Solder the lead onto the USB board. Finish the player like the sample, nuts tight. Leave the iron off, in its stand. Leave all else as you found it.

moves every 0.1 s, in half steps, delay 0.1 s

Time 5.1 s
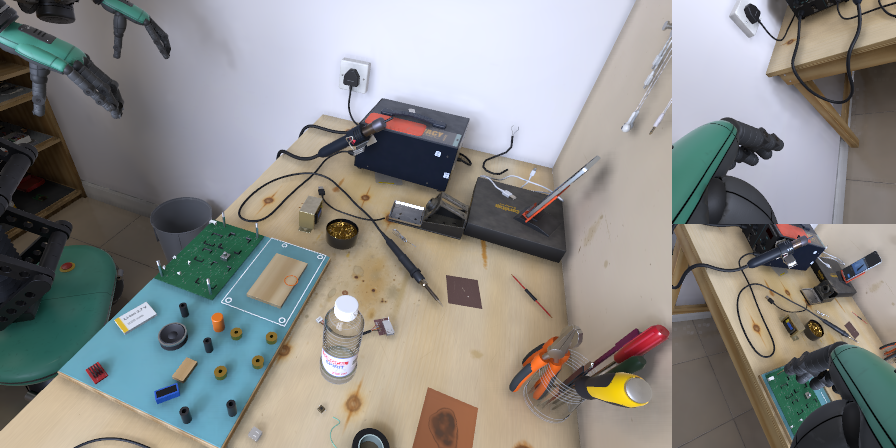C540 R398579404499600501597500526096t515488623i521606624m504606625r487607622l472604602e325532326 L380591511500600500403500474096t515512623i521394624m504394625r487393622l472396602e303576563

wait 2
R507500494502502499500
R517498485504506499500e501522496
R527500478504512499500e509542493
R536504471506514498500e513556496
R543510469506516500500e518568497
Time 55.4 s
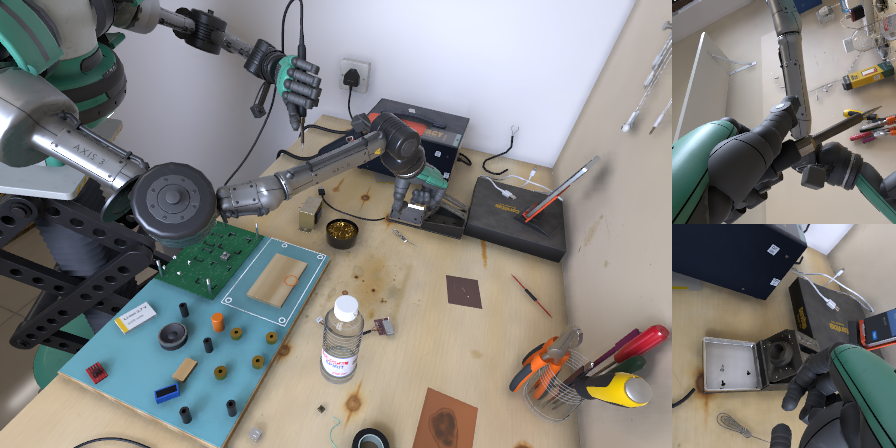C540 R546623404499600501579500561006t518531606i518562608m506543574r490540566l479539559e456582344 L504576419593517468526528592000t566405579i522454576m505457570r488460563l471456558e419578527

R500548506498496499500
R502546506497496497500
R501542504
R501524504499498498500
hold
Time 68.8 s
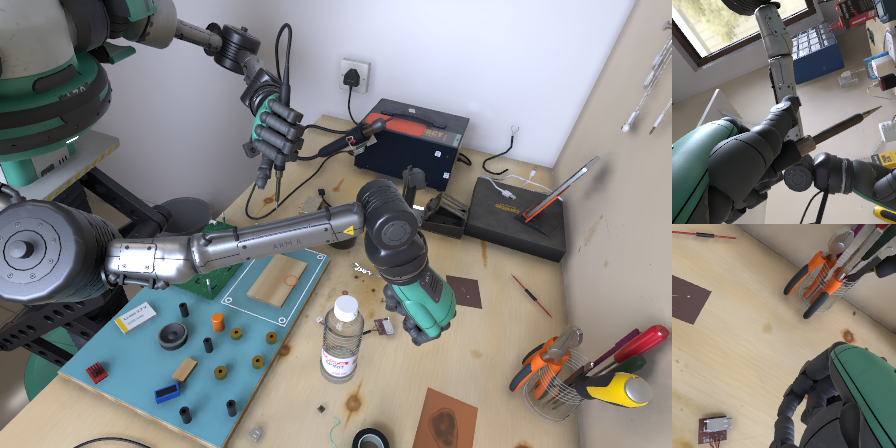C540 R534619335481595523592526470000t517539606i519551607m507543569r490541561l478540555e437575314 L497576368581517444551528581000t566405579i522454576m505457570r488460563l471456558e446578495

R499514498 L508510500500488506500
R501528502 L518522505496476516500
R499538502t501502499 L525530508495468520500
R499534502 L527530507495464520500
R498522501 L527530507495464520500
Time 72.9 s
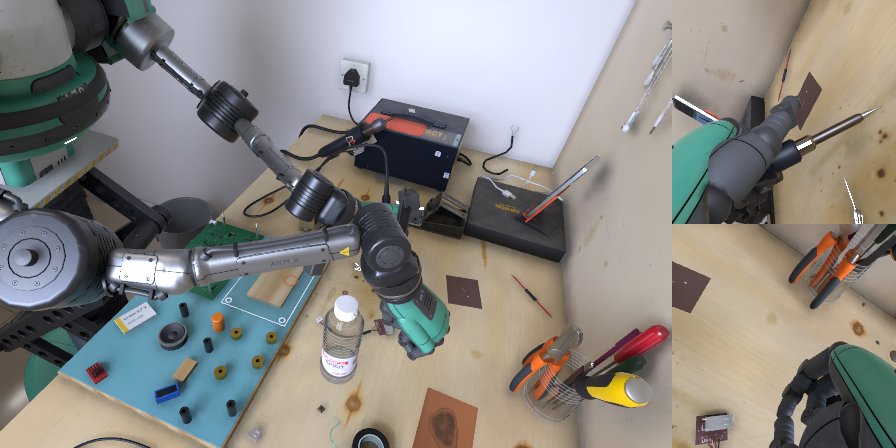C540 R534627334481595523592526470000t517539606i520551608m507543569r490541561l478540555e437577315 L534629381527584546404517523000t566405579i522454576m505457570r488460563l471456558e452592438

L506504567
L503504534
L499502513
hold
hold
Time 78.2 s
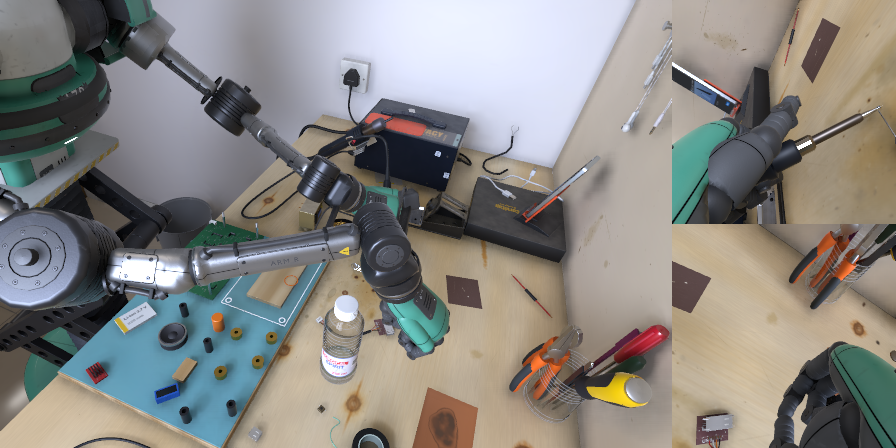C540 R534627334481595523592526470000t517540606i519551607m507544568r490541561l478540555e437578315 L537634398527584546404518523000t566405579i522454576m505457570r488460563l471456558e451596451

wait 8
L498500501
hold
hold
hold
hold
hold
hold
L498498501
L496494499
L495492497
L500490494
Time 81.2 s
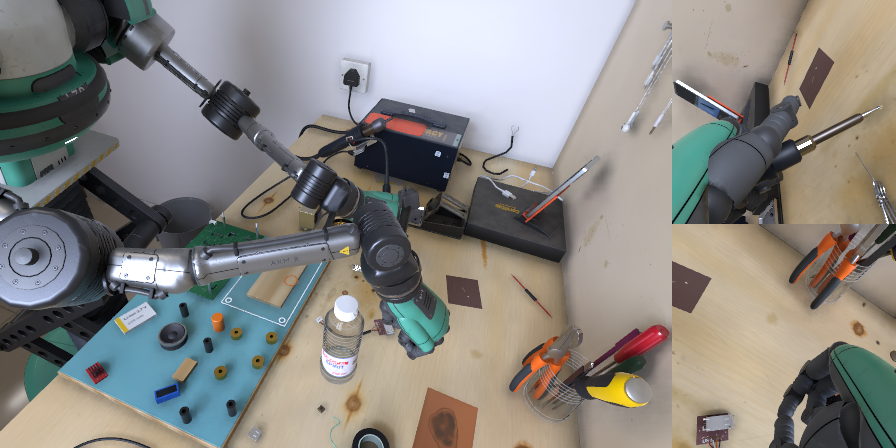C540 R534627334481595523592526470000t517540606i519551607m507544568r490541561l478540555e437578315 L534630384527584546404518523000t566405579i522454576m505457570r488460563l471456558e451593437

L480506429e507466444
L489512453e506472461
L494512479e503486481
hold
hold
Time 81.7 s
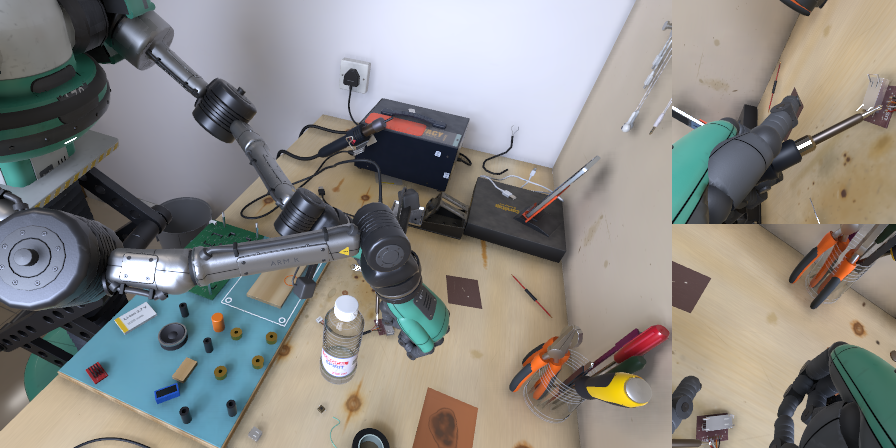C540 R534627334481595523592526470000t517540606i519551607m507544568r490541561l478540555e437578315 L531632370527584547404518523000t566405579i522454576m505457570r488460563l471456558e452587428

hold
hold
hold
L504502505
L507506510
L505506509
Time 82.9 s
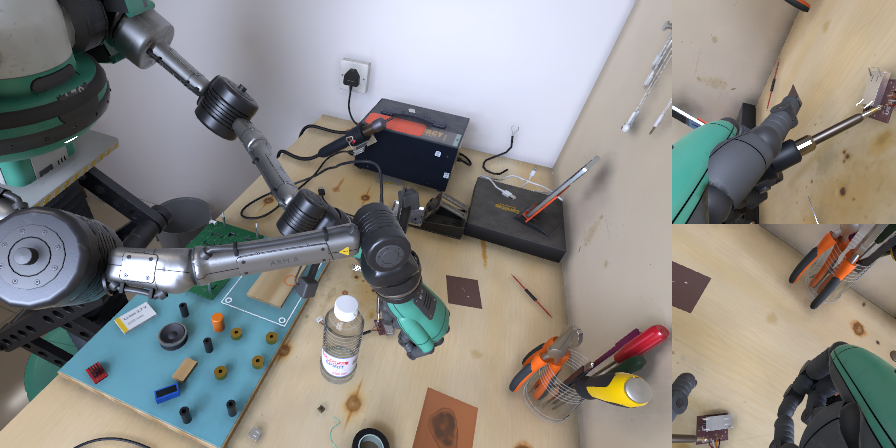C540 R534627334481595523592526470000t517540606i519551607m507544568r490541561l478540555e437577315 L532633372527584546404518523000t566405579i522454576m505457570r488460563l471456558e453587430

L500502500e506492500
L500502500e509488502
hold
hold
L498500501
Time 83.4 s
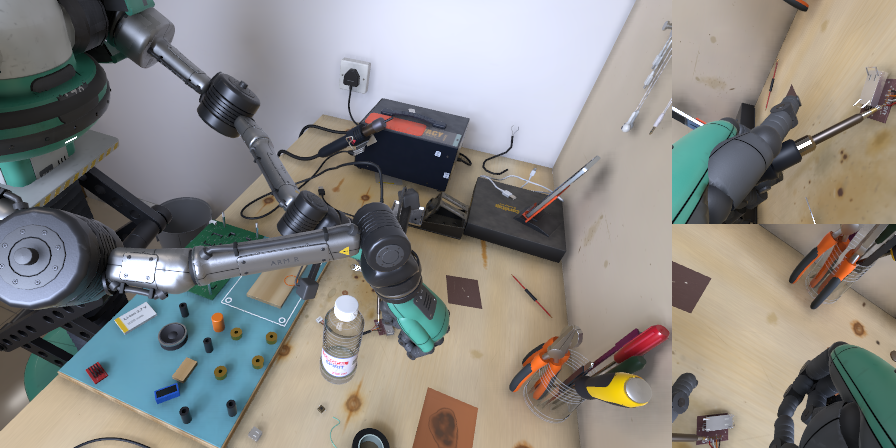C540 R534627334481595523592526470000t517540606i519551607m507544568r490541561l478540555e437577315 L532634372527584546404518523000t566405579i522454576m505457570r488460563l471456558e454585430

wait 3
L500500500e506492500
Le508488500
L500500500
hold
hold
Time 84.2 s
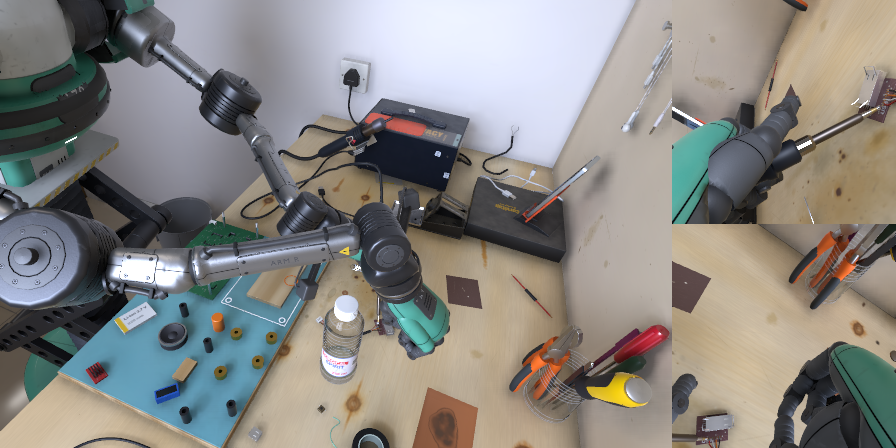C540 R534627334481595523592526470000t517540606i519551607m507544568r490541561l478540555e437577315 L532634372527584546404518523000t566405579i522454576m505457570r488460563l471456558e455584430

hold
Le506490500
hold
Le508488500
L500500500501500502500
L500498500
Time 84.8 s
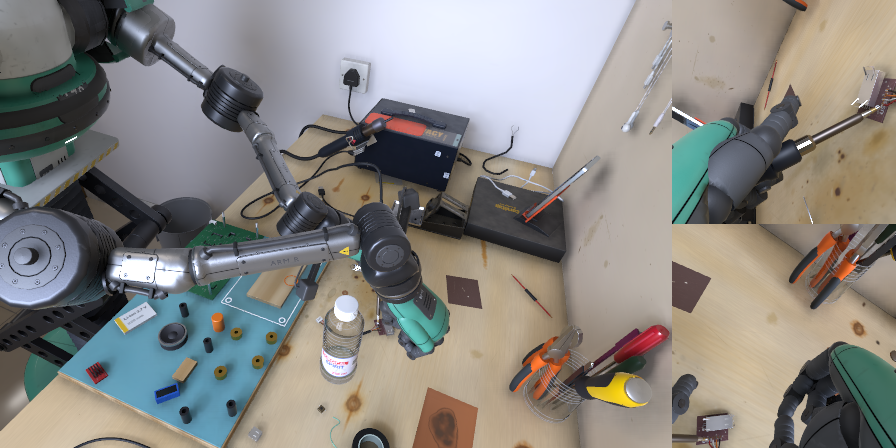C540 R534627335481595523592526470000t517540606i519551607m507544568r490541561l478540555e437577315 L532634372527584547404518523000t566405579i522454576m505457570r488460563l471456558e456582430

R500498500
hold
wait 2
Le504492499
hold
Le506488500
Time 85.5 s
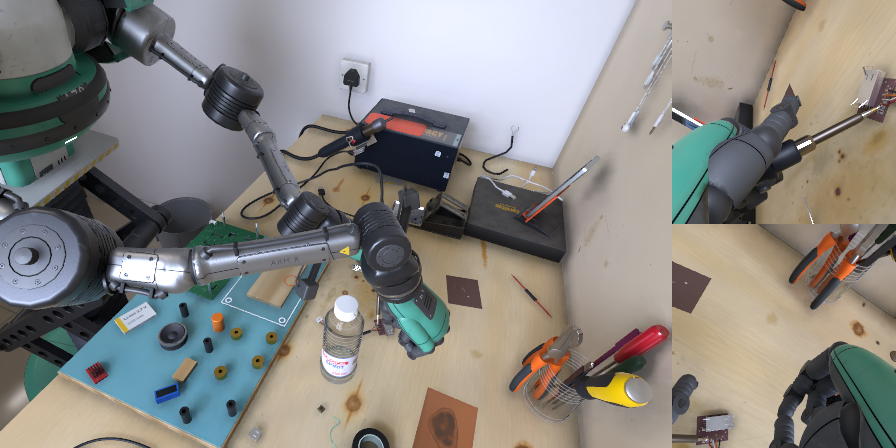C540 R534626335481595523592526470000t517540606i519551607m507544568r490541561l478540555e437577315 L532634372527584547404517523000t566405579i522454576m505457570r488460563l471456558e457581430

hold
L499498498
hold
hold
hold
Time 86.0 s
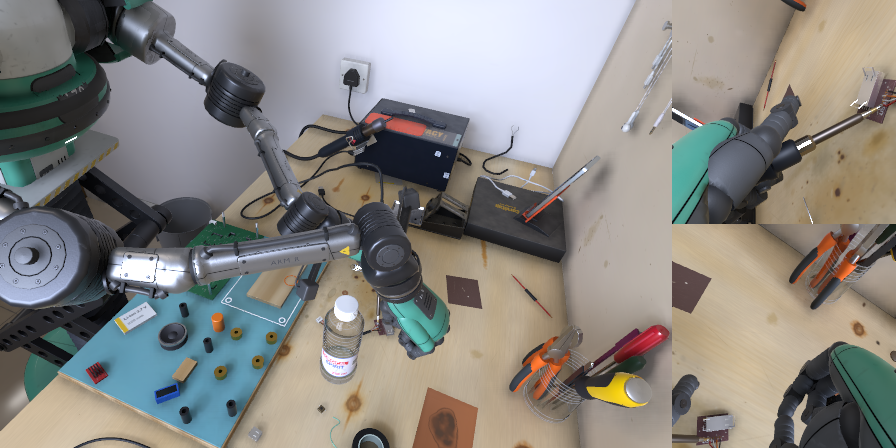C540 R534627335481595523592526470000t517540606i519551607m507544568r490541561l478540555e437577315 L532634371527584547404517523000t566405579i522454576m505457570r488460563l471456558e457580430

hold
Le504492501
hold
hold
Le504492501
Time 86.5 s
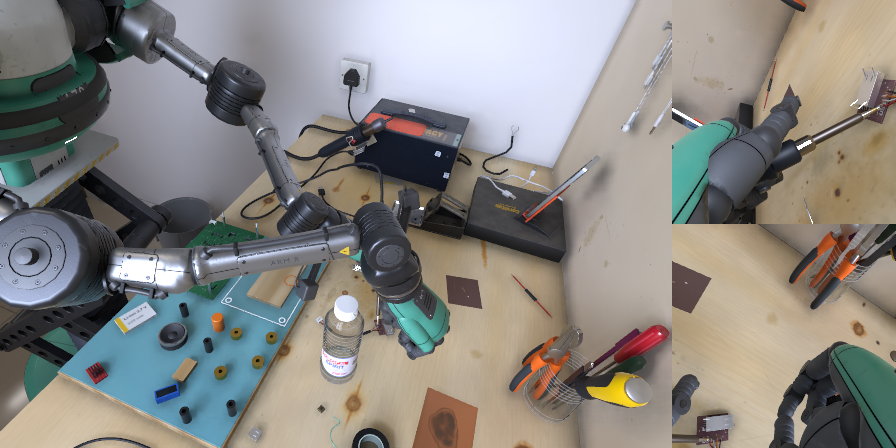C540 R534627335481595523592526470000t517540606i519551607m507544568r490541561l478540555e437577315 L532634371527584547404517523000t566405579i522454576m505457570r488460563l471456558e458579430

hold
hold
L500498500
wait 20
L500498500
L500496500
hold
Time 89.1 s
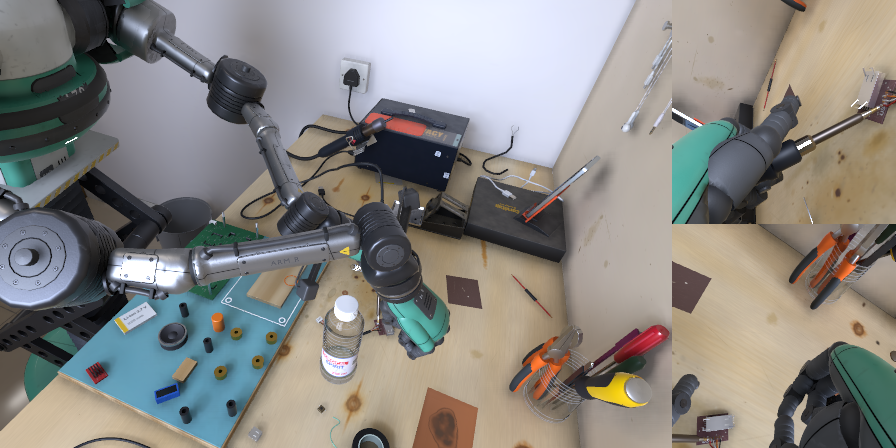C540 R534627335481595523592526470000t517540606i519551607m507544568r490541561l478540555e437578315 L532634372527584547404517523000t566405579i522454576m505457570r488460563l471456558e458578430

L498494501
L495490497
L494486493
L494490493
hold
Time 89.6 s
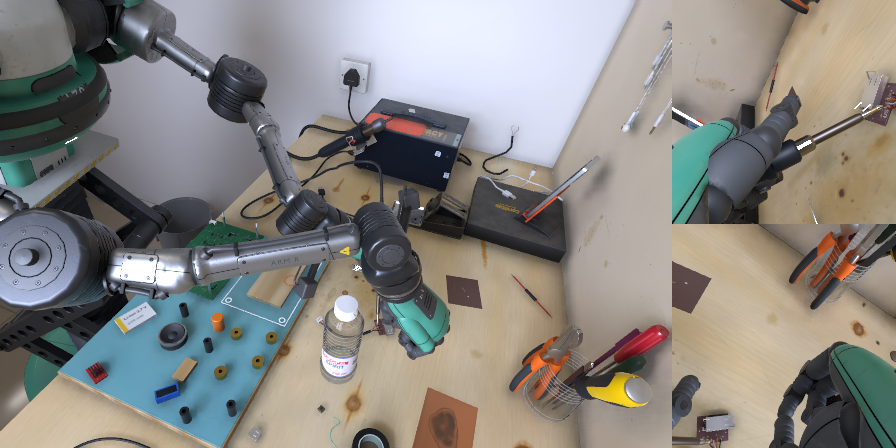C540 R534627335481595523592526470000t517540606i519551607m507544568r490541561l478540555e437578315 L531632371527584547404517523000t566405579i522454576m505457570r488460563l471456558e459577431

hold
hold
L504504501
L507508504
L505508505
hold
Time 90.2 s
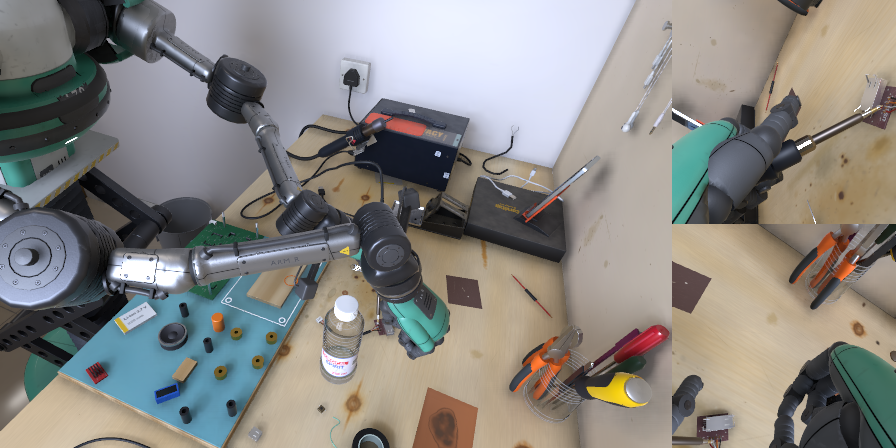C540 R534627334481595523592526470000t517540606i519551607m507544568r490541561l478540555e437578315 L532633371526584547404517523000t566405579i522454576m505457570r488460563l471456558e458578430

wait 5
L500500500
hold
L500502500
hold
hold
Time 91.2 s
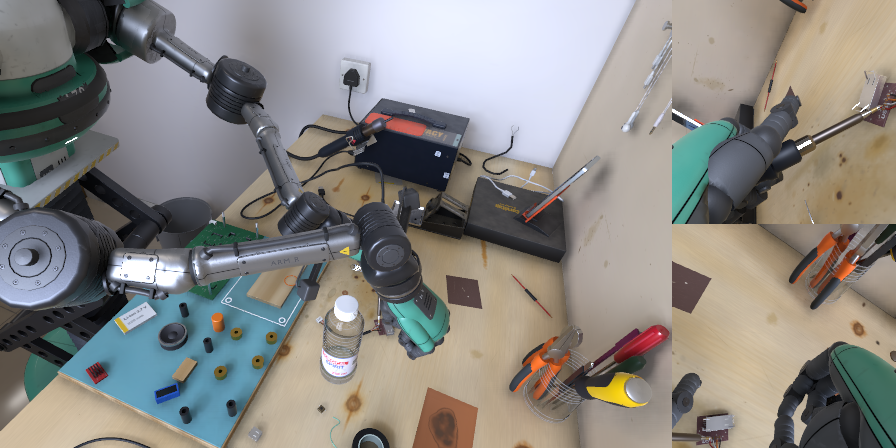C540 R534627335481595523592526470000t517540606i519551607m507544568r490541561l478540555e437578315 L532634371527584547404517523000t566405579i522454576m505457570r488460563l471456558e458578430

hold
hold
hold
hold
hold
hold
hold
hold
hold
hold
hold
L498500499
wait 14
L501498502
hold
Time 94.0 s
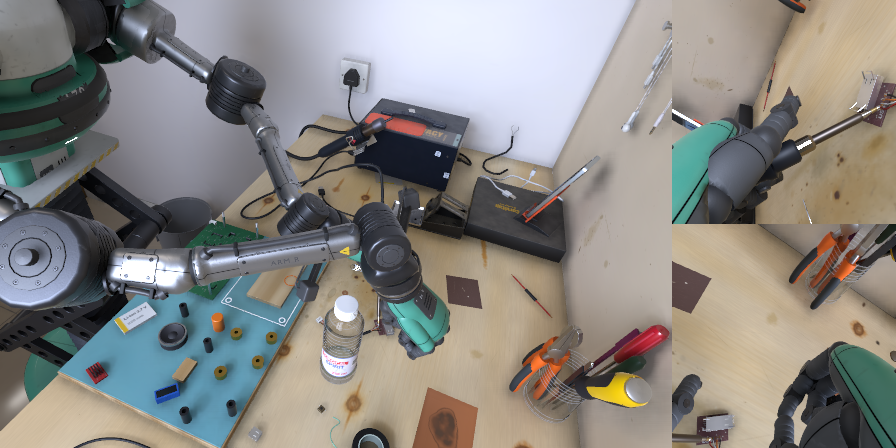C540 R534627334481595523592526470000t517540606i519551607m507544568r490541561l478540555e437578315 L532634371527584547404517523000t566405579i522454576m505457570r488460563l471456558e458578430

hold
L498500501
hold
hold
hold
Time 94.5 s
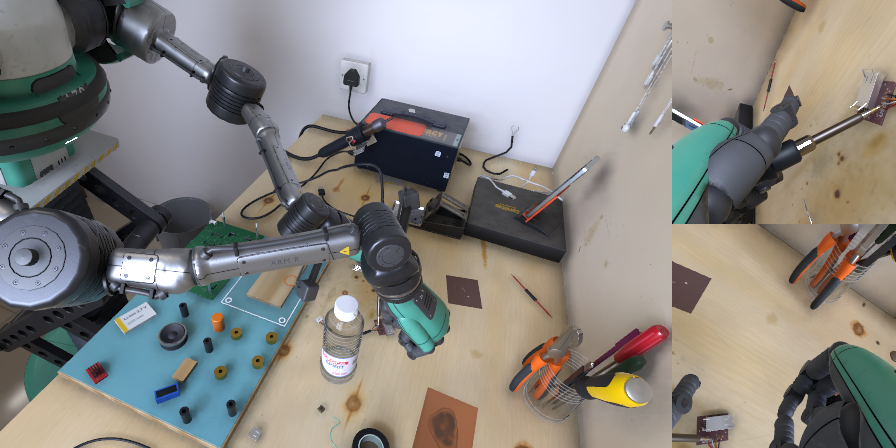C540 R534627335481595523592526470000t517540606i519551607m507544568r490541561l478540555e437578315 L532634371527584547404517523000t566405579i522454576m505457570r488460563l471456558e458578430

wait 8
Rt500501499
hold
hold
L500496500
L501496502
L499494504
L499494504
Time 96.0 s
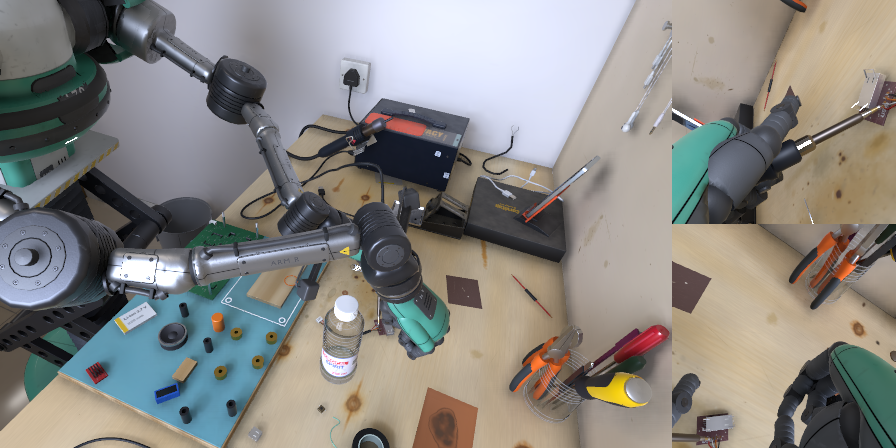C540 R534627334481595523592526470000t517539606i519551607m507544568r490541561l478540555e437578315 L532633372527584547404517523000t566405579i522454576m505457570r488460563l471456558e458578431

Rt500502499 L499496502
L499500502
L498504501
hold
hold
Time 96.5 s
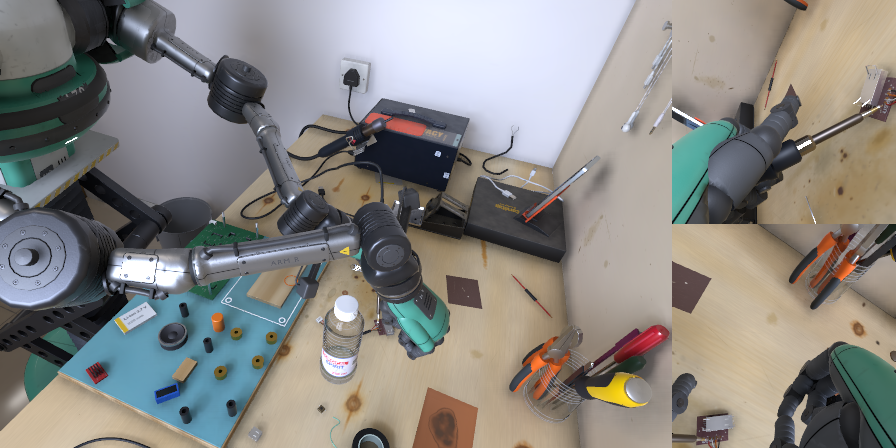C540 R534627334481595523592526470000t517539606i519551607m507544568r490541561l478540555e437578315 L532634372527584547404517523000t566405579i522454576m505457570r488460563l471456558e459578431

hold
L500500500
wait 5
L498500501
hold
Rt501503499i501497499
hold
hold
Rt500502499i500498499
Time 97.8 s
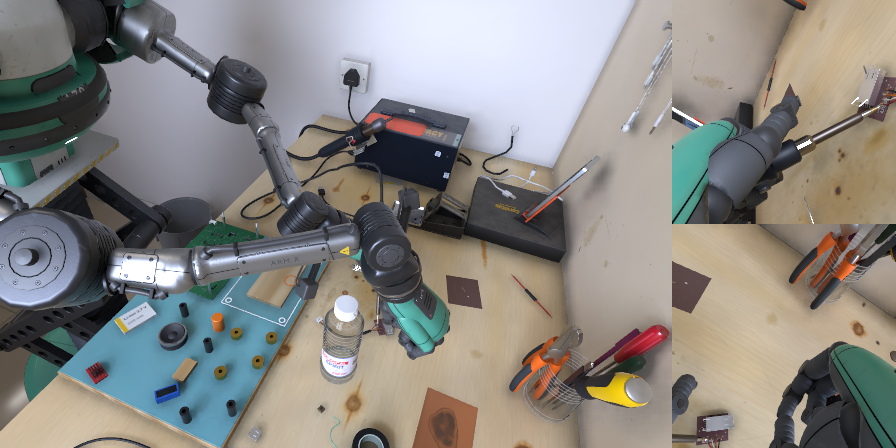C540 R534626335481595523592526470000t517540606i520551608m507544568r490541561l478540555e437578315 L532634372527585546404517523000t566405579i522454576m505457570r488460563l471456558e458578431

hold
hold
Ri500499499
hold
L500500500
hold
hold
hold
hold
hold
Rt500501499
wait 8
Rt500502499
hold
hold
L500498500
hold
L501498498
hold
Rt501503500i500497499
hold
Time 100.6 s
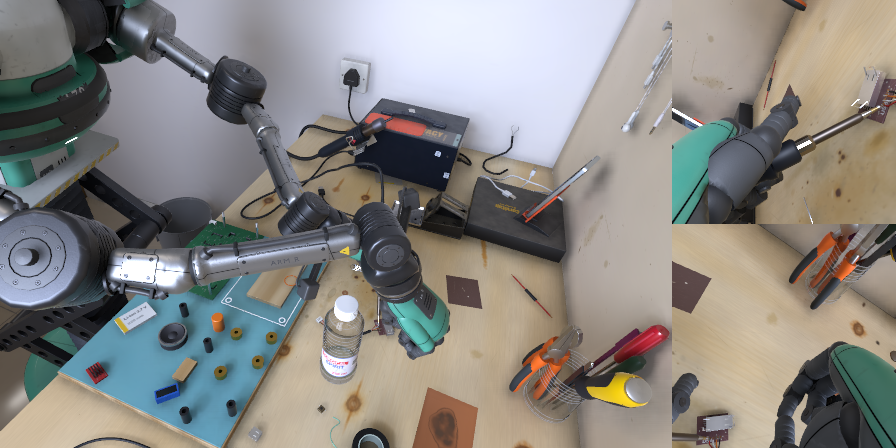C540 R534626335481595523592526470000t517539606i519551607m507544569r490541561l478540555e437578315 L532634372526585546404517523000t566405579i522454576m505457570r488460563l471456558e458578430

hold
Rt500502499i500498499
hold
hold
L498500501
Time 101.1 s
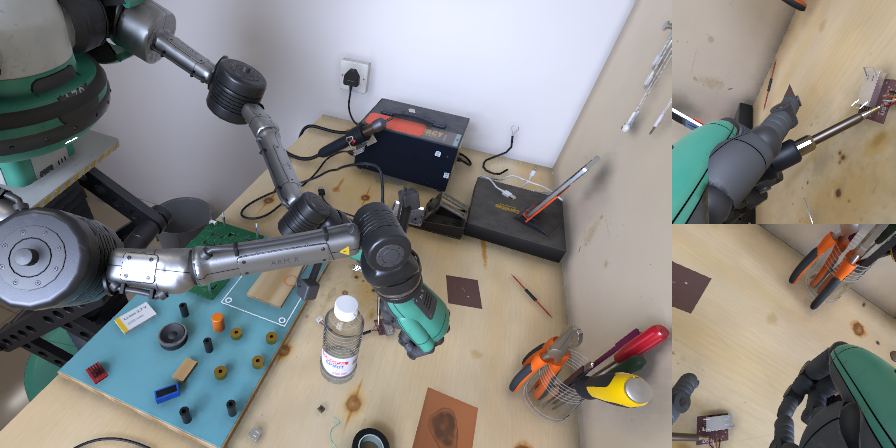C540 R534626335481595523592526470000t517540606i519551608m507544568r490541561l478540555e437578315 L532634372527584547404517523000t566405579i522454576m505457570r488460563l471456558e458578430

hold
hold
Ri501499499
Rt501501499
hold
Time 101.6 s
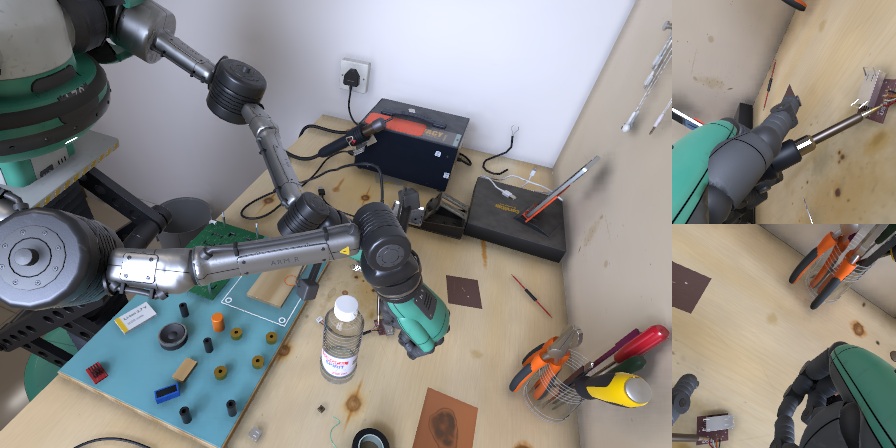C540 R534626335481595523592526470000t517540606i520551608m507544569r490541561l478540555e437578315 L532634372527585546404517523000t566405579i522454576m505457570r488460563l471456558e458578431

hold
hold
hold
Rt500502499i500498499
hold
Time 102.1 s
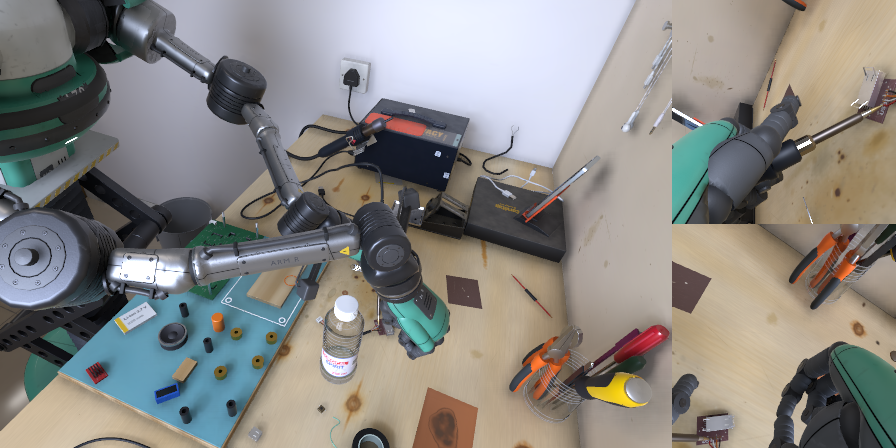C540 R534626335481595523592526470000t518539606i520551608m507544569r490541561l478540555e437578315 L532634372527585546404517523000t566405579i522454576m505457570r488460563l471456558e458578431

hold
hold
hold
hold
hold
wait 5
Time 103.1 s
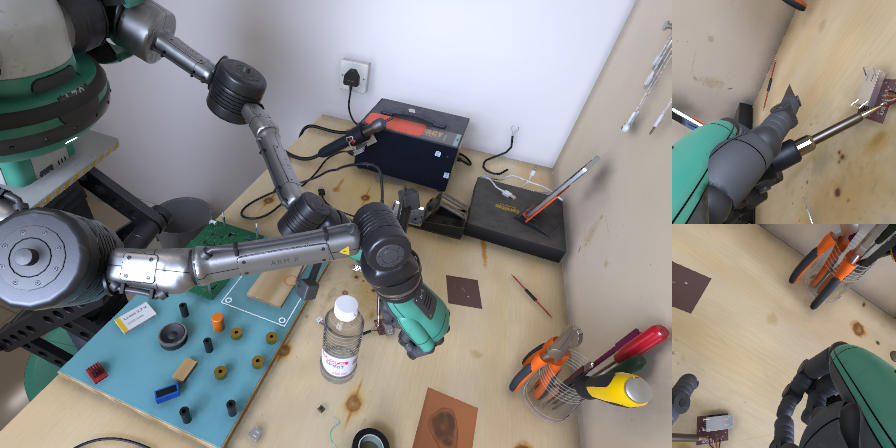C540 R534626335481595523592526470000t517540606i520551608m507544569r490541561l478540555e437578315 L532634372527585546404517523000t566405579i522454576m505457570r488460563l471456558e458578431

L501498502
L499496502
L498494501
L496490495
L493486491
L494488493
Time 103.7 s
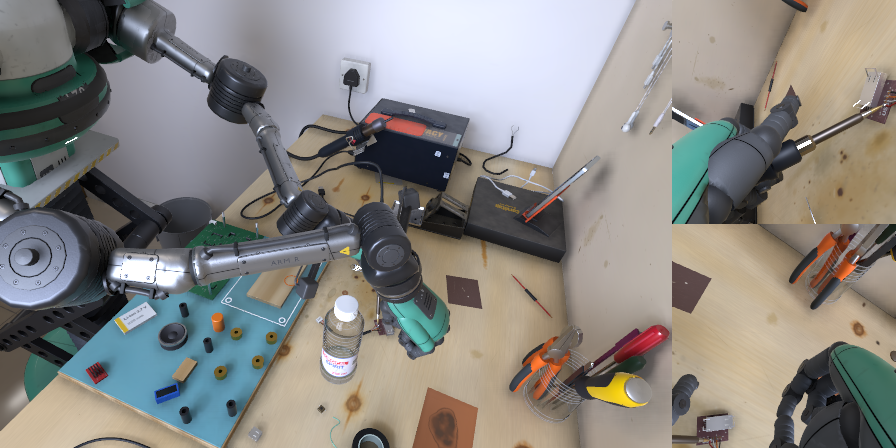C540 R534627335481595523592526470000t517540606i520551608m507544569r490541561l478540555e437578315 L531632371527584547404517523000t566405579i522454576m505457570r488460563l471456558e459578431

L497494497
hold
hold
hold
L505490517
L509484539
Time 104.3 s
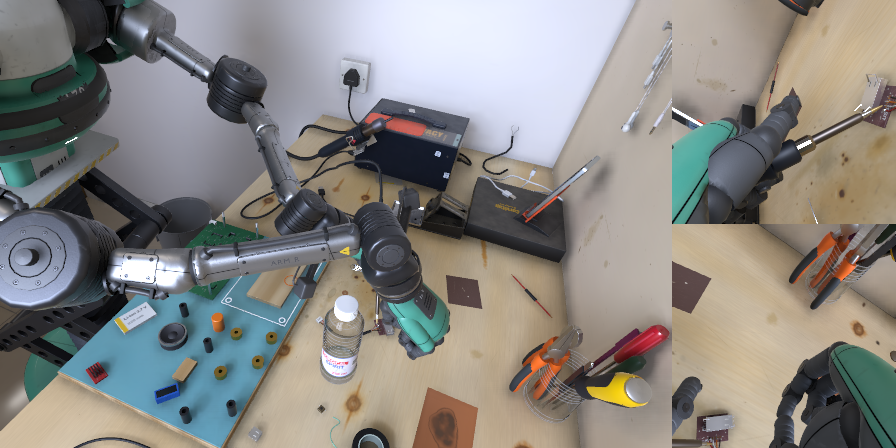C540 R534627334481595523592526470000t517540606i520551608m507544569r490541561l478540555e437578315 L531632371527584547404517523000t566405579i522454576m505457570r488460563l471456558e459578430

L517486568
L522494587e517496583
L525498599e513494590
L524498595e507494585
L517508576
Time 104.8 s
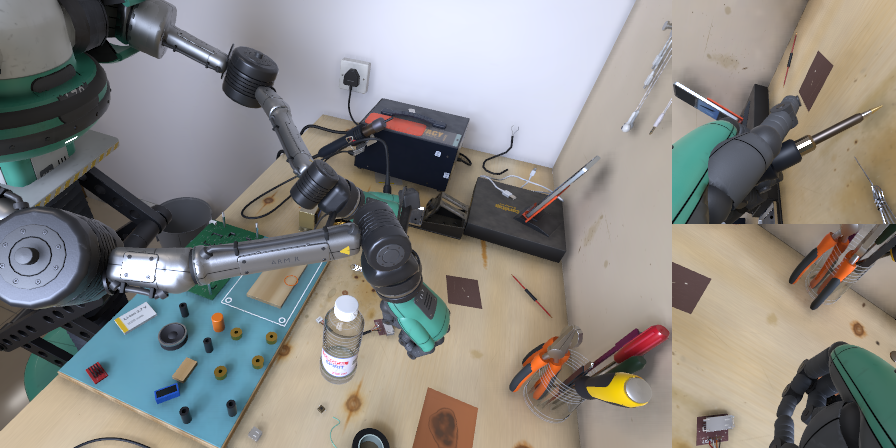C540 R534626335481595523592526470000t517540606i520551608m507544569r490541561l478540555e437577315 L537630392527584546404517523000t566405579i522454576m505457570r488460563l471456558e462577452

L513512553
L507510525
L502504508
hold
hold
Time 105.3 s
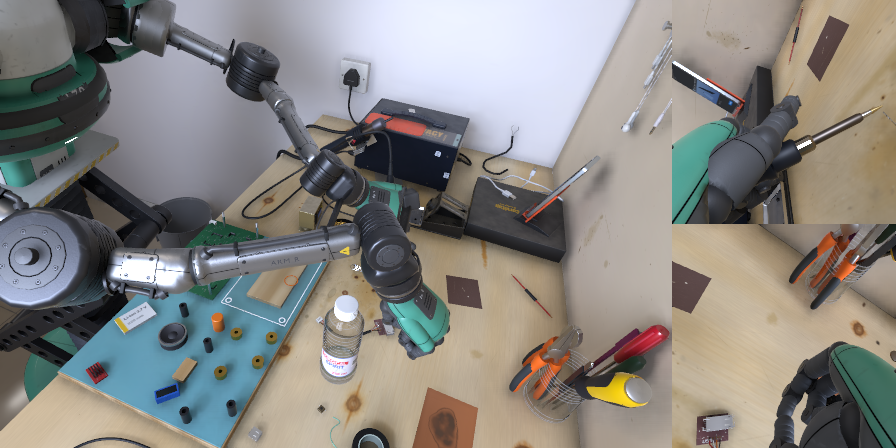C540 R534627334481595523592526470000t517540606i520551608m507544569r490541561l478540555e437577315 L538632399526584547404517523000t566405579i522454576m505457570r488460563l471456558e462578457

L499504502
L497508505
L497508505
hold
L500500500
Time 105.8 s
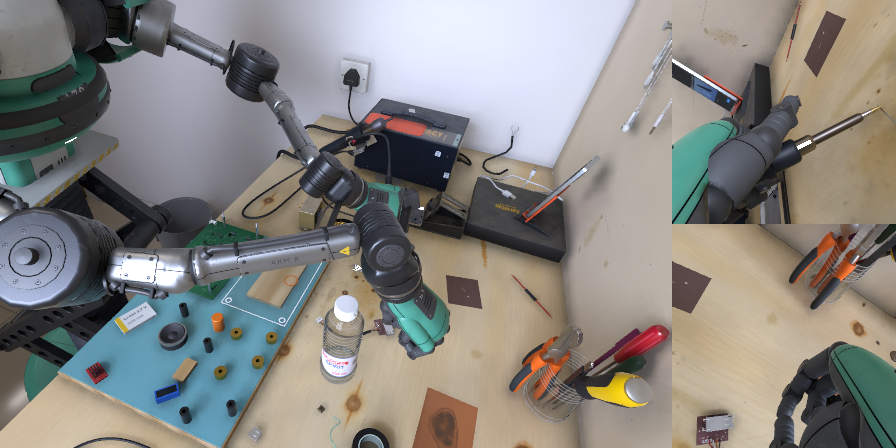C540 R534627335481595523592526470000t517540606i520551608m507544569r490541561l478540555e437577315 L538633400526584547404517523000t566405579i522454576m505457570r488460563l471456558e461578458

L500500500
Ri500499499
hold
hold
L498498501
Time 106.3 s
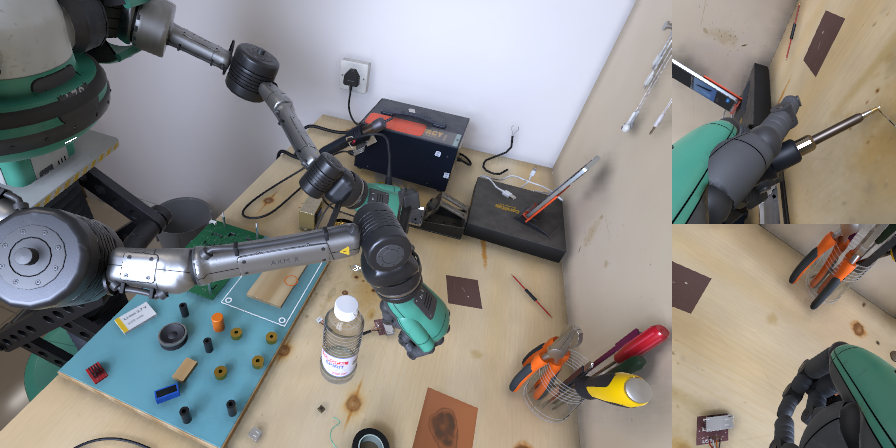C540 R534627335481595523592526470000t517540606i520551608m507544569r490541561l478540555e437577315 L538634400526584547404517523000t566405579i522454576m505457570r488460563l471456558e461578458

hold
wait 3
Ri500498499 L498500501
hold
hold
hold
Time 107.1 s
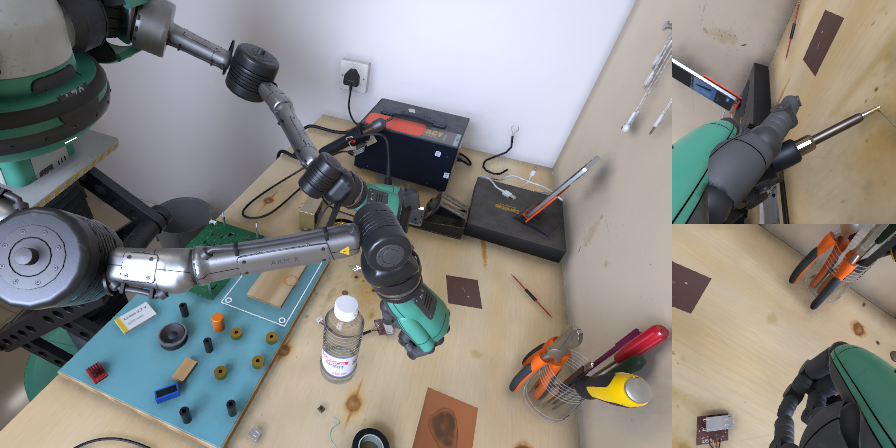C540 R534626335481595523592526470000t517540606i519551608m507544569r490541561l478540555e437577315 L538634400526584547404517523000t566405579i522454576m505457570r488460563l471456558e461578458

hold
hold
hold
hold
L499500502
L499498502
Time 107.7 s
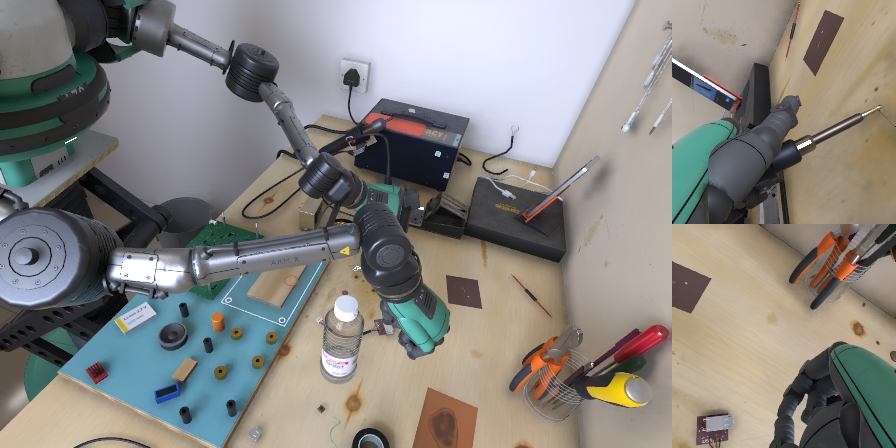C540 R534627335481595523592526470000t517540606i519551608m507544569r490541561l478540555e437577315 L538634400526584547404517523000t566405579i522454576m505457570r488460563l471456558e461578458

L498496499
L496492495
L500490494
L505490495
L505492496
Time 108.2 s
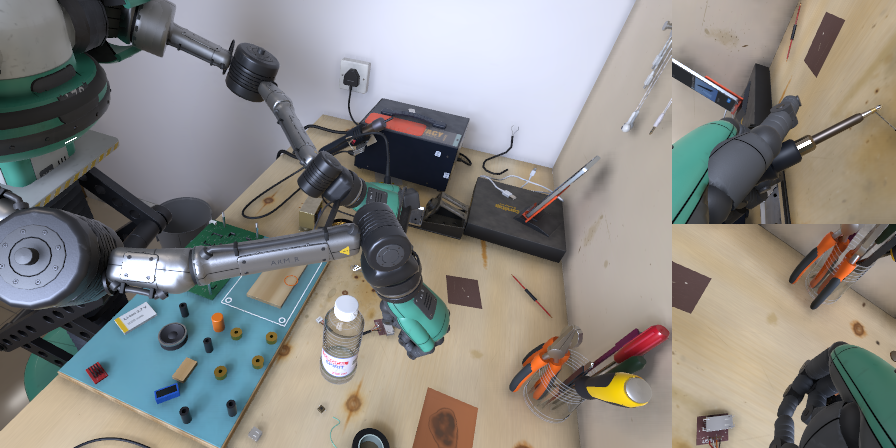C540 R534626335481595523592526470000t517540606i519551608m507544569r490541561l478540555e437577315 L538632400526584547404517523000t566405579i522454576m505457570r488460563l471456558e462578457

hold
hold
Rt500501499
L499498498
L495492481
L491486459
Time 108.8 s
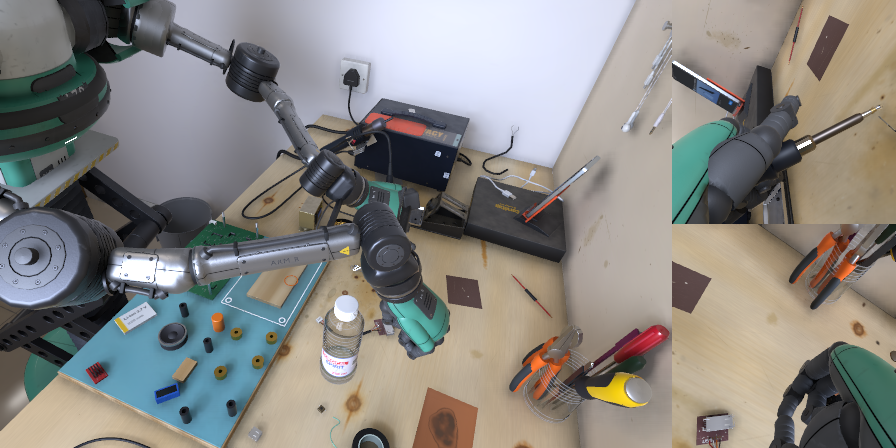C540 R534626335481595523592526470000t517539606i519551607m507544569r490541561l478540555e437577315 L538631398526584547404517523000t566405579i522454576m505457570r488460563l471456558e462578456

L485488430
L481494410e498494419
L478498398e492494405
L479498402e486494404
L480508420e479498419
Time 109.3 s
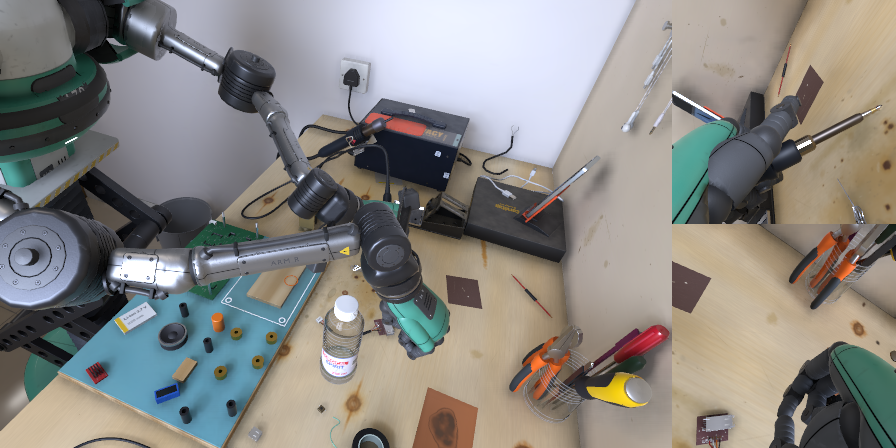C540 R534627334481595523592526470000t517539606i519551607m507544569r490541561l478540555e437578315 L534630377526584547404517523000t566405579i522454576m505457570r488460563l471456558e461577436

L487514446
L493512473
L497504490
Rt500502499
hold
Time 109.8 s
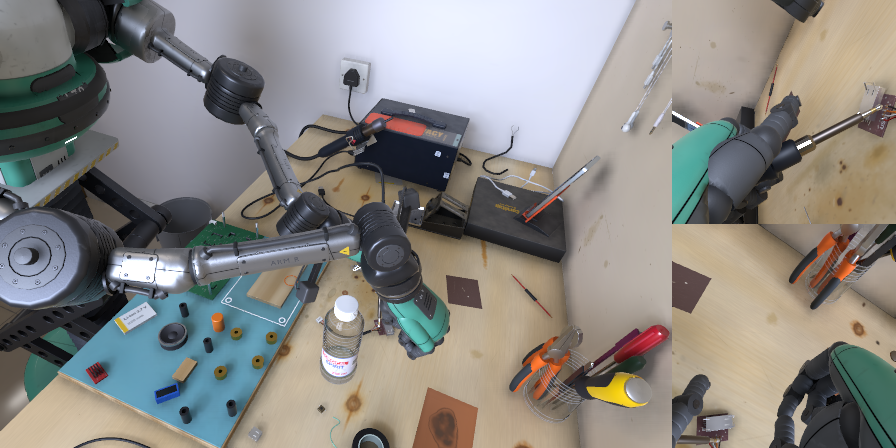C540 R534627335481595523592526470000t517539606i519551607m507544569r490541561l478540555e437577315 L532632369526584547404517523000t566405579i522454576m505457570r488460563l471456558e458577428

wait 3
L501498502
hold
L500498500
hold
hold
L502504499
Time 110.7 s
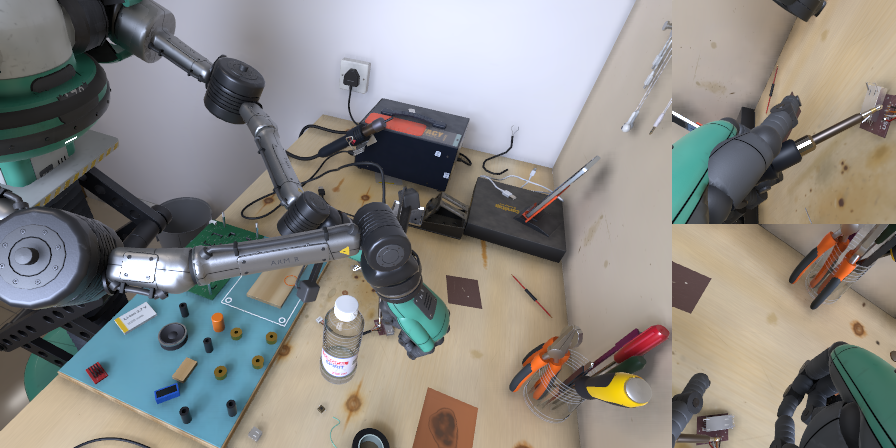C540 R534627334481595523592526470000t517539606i519551607m507544569r490541561l478540555e437577315 L532632369527584547404517523000t566405579i522454576m505457570r488460563l471456558e458577428

L503508497
hold
hold
L500500500
hold
hold
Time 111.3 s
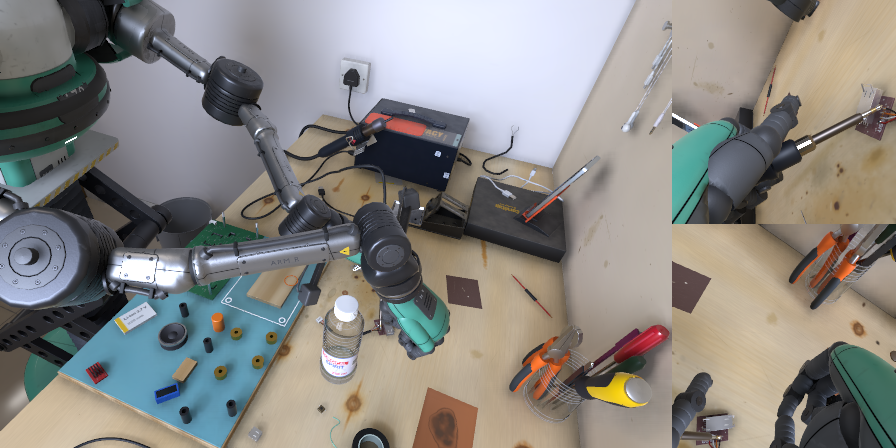C540 R534626335481595523592526470000t517539606i519551607m507544569r490541561l478540555e437577315 L533633369527584547404517523000t566405579i522454576m505457570r488460563l471456558e457577426

hold
hold
hold
L498500501
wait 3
Rt501503500i501497499
hold
Ri500498499 L500500500
Rt501502499
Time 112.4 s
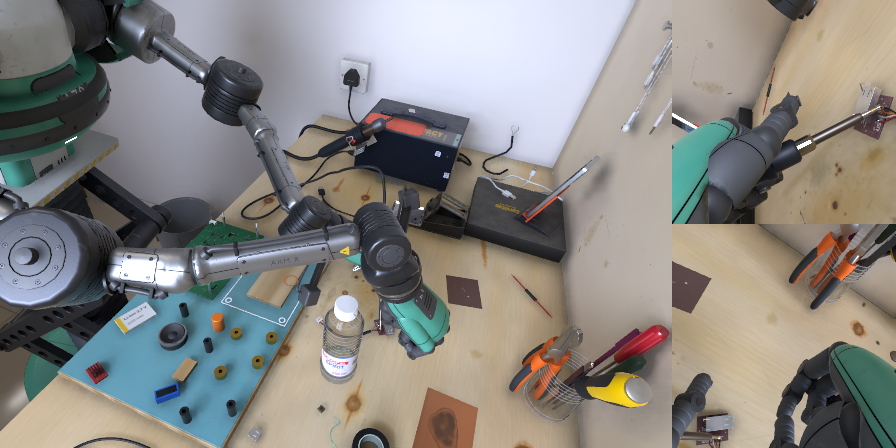C540 R534627335481595523592526470000t517540606i520551608m507544569r490541561l478540555e437577315 L533634369527584547404517523000t566405579i522454576m505457570r488460563l471456558e457577427

Rt500502499
hold
hold
L498500501
Rt501501499
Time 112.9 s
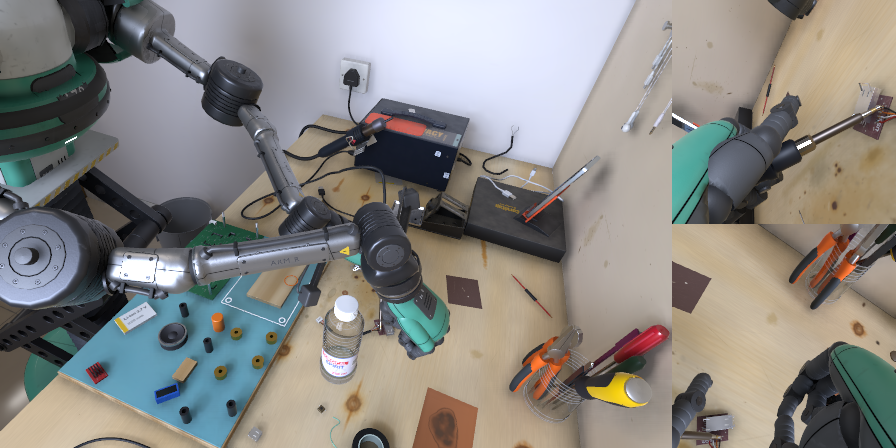C540 R534627335481595523592526470000t517540606i519551608m507544569r490541561l478540555e437577315 L533634369527584547404517523000t566405579i522454576m505457570r488460563l471456558e457577426

Ri501499499
hold
hold
hold
hold
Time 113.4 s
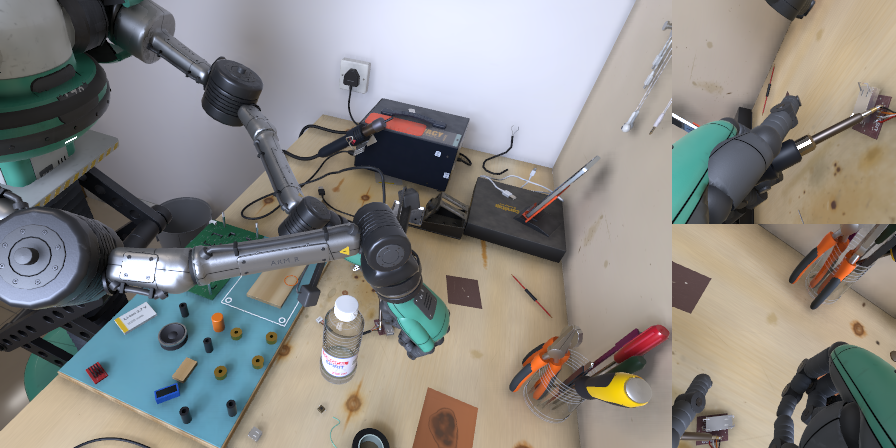C540 R534627334481595523592526470000t518540606i520551608m507544569r490541561l478540555e437577315 L533634369527584546404517523000t566405579i522454576m505457570r488460563l471456558e457577427

hold
Ri500498499
hold
hold
hold
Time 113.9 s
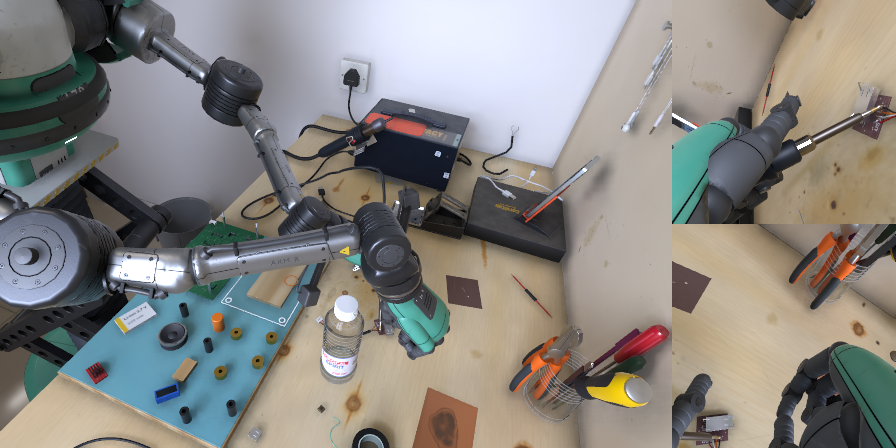C540 R534627335481595523592526470000t518540606i520551608m507544569r490541561l478540555e437577315 L533634369527584546404517523000t566405579i522454576m505457570r488460563l471456558e457577427

hold
hold
hold
hold
hold
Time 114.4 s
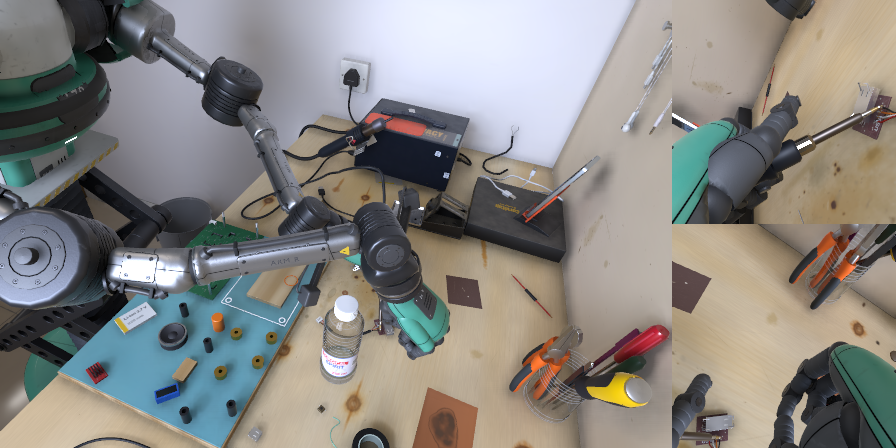C540 R534626335481595523592526470000t518540606i520551608m507544569r490541561l478540555e437577315 L533634369527584546404517523000t566405579i522454576m505457570r488460563l471456558e457577427

hold
hold
hold
hold
hold
